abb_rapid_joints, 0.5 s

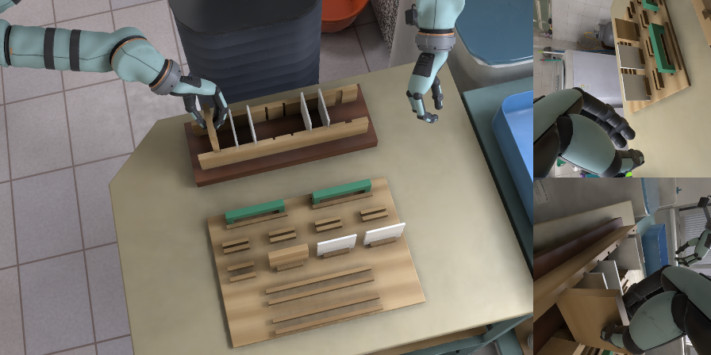R joints 53 76 -71 140 49 -40 2, 368 -130 125, 52 4 -85, -5 100 2, 7, tips 13 28 104, 18 48 106, 4 48 105. L joints 63 86 -72 133 47 -56 42, 465 263 167, 41 34 -85, -64 77 0, 12, tips 13 -27 105, 17 -51 105, 4 -52 105. Torso joints 255. Base. Camera 974 -102 1232, -39 4 -92, 22 97 -5
T_ROB_R: MoveAbsJ [53.2,75.5,-71.0,139.9,49.1,-39.9,1.6], vmax, fine, tool0;
T_ROB_R: g_MoveTo 6.8;
T_ROB_R: Set_thumb [13.3,28.4,104.5];
T_ROB_R: Set_index [18.1,48.0,105.6];
T_ROB_R: Set_middle [4.0,47.7,105.2];
T_ROB_L: MoveAbsJ [62.6,86.3,-72.0,132.9,46.9,-55.6,42.1], vmax, fine, tool0;
T_ROB_L: g_MoveTo 12.4;
T_ROB_L: Set_thumb [12.5,-26.6,104.6];
T_ROB_L: Set_index [17.5,-51.4,105.0];
T_ROB_L: Set_middle [3.8,-52.0,104.9];
Set_torso [255.2];
Set_base [0.0,0.0,0.0];

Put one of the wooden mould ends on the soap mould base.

T_ROB_R: MoveAbsJ [54.3,75.1,-71.9,138.6,51.2,-39.1,0.3], vmax, fine, tool0;
T_ROB_R: g_MoveTo 0.0;
T_ROB_R: Set_thumb [13.2,43.7,98.9];
T_ROB_R: Set_index [17.2,40.8,103.3];
T_ROB_R: Set_middle [4.2,41.7,102.4];
T_ROB_L: g_MoveTo 12.5;
T_ROB_L: Set_thumb [12.1,-26.9,104.7];
T_ROB_L: Set_index [17.4,-51.3,105.0];
T_ROB_L: Set_middle [3.9,-52.1,104.9];
